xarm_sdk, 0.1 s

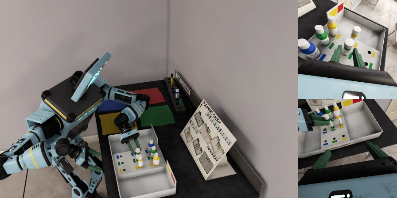R 468 -272 153, 61 48 -64, 62 -78 0, 110. L 573 -53 101, 72 -39 -57, -48 -88 -1, 35. Base. Camera 1242 -1085 1216, -42 74 -53, 88 48 -2
right.set_servo_cartesian([467.6, -272.0, 153.2, 179.6, -50.6, 38.9])
right.set_gripper_position(850)
left.set_servo_cartesian([572.8, -53.5, 100.7, -179.1, -55.0, -29.5])
left.set_gripper_position(267)
base.move(0.0, 0.0, 0.0)

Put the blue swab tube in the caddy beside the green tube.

right.set_servo_cartesian([467.5, -272.0, 153.2, 179.6, -50.6, 38.9])
left.set_servo_cartesian([554.6, -42.0, 124.8, -179.1, -55.0, -29.5])
base.move(-0.1, 0.1, 0.0)
